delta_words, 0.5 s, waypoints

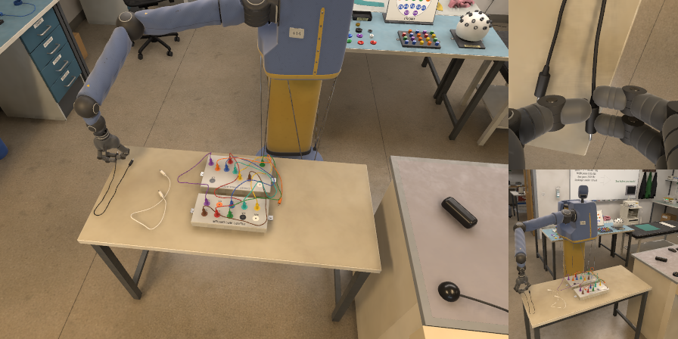R -672 1212 1089, -1 99 12, -100 0 -10, 2, tips 0 -14 158, 15 9 160, -15 12 160. Base. Camera 1249, 0 77 64, 100 0 0

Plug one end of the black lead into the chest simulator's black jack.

R right 2 up 22 near 1 tipaway 0 close 2t500517488i500487492m500485492 B500500500
